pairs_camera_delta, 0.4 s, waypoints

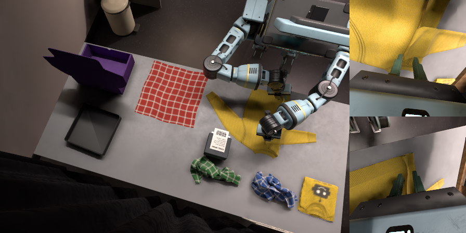R 591 -104 1353, 50 38 78, 83 8 -56, 25. L 490 107 1288, 31 35 89, 91 15 -38, 28. Base. Camera 2142, -4 -30 -95

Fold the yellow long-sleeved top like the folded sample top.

R: position x=-31 y=+0 z=-23 rotation rx=+2.0 ry=-6.9 rz=+2.1 grip=+4 | L: position x=+20 y=-7 z=-21 rotation rx=+0.6 ry=-4.4 rz=+0.0 | base forward=+0 left=+0 turn_left=+0.0
